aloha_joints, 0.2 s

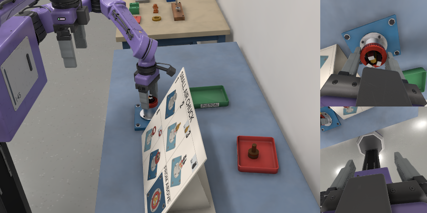R joints 153 37 72 107 101 122 -156, 342 -107 422, 0 0 -100, 0 -100 0, 94. L joints 102 49 67 109 -61 -88 -118, 475 189 76, 0 0 -100, 37 93 0, 58. Torso joints 775. Base. Camera 632 -935 835, -9 82 -57, 100 7 -5
[1.781, 0.855, 1.169, 1.900, -1.064, -1.544, -2.059, 0.62, 2.668, 0.645, 1.259, 1.863, 1.756, 2.131, -2.729, 1.00, 0.775, 0.000, 0.000, 0.000]

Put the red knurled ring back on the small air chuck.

[1.774, 0.857, 1.173, 1.896, -1.066, -1.546, -2.125, 0.52, 2.666, 0.643, 1.258, 1.861, 1.755, 2.131, -2.730, 1.00, 0.775, 0.000, 0.000, 0.000]
